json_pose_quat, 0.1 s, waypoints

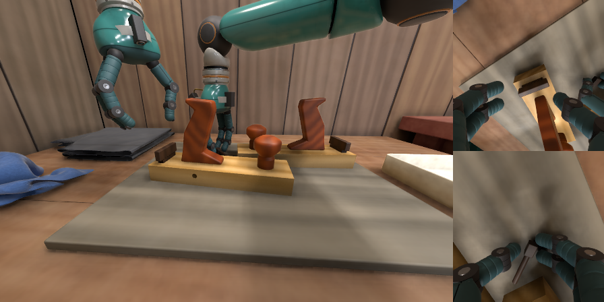R 570 -20 29, 0 1 -100, 80 -60 0, 17, tips 0 -18 145, 12 16 146, -12 17 146. L 480 100 120, -10 -13 -99, 71 -70 2, 60, tips 0 39 145, 12 -38 147, -12 -38 146. Base. Head -5 20. Camera 189 -9 156, 94 -9 -34, -10 -100 0
{"right": {"position": [0.570, -0.020, 0.029], "rotation": [0.003, -0.896, -0.445, -0.003], "gripper": 0.017, "thumb": [0.000, -0.018, 0.145], "index": [0.012, 0.016, 0.146], "middle": [-0.012, 0.017, 0.146]}, "left": {"position": [0.480, 0.100, 0.120], "rotation": [0.042, 0.919, 0.385, -0.070], "gripper": 0.060, "thumb": [0.000, 0.039, 0.145], "index": [0.012, -0.038, 0.147], "middle": [-0.012, -0.038, 0.146]}, "base": [0.000, 0.000, 0.000], "head": [-0.095, 0.347]}

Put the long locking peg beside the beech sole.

{"right": {"position": [0.570, -0.020, 0.028], "rotation": [0.002, -0.897, -0.441, 0.002], "gripper": 0.007, "thumb": [0.000, -0.012, 0.145], "index": [0.012, 0.010, 0.146], "middle": [-0.012, 0.011, 0.146]}, "left": {"rotation": [0.040, 0.917, 0.390, -0.071], "thumb": [0.000, 0.039, 0.146]}, "head": [-0.082, 0.344]}
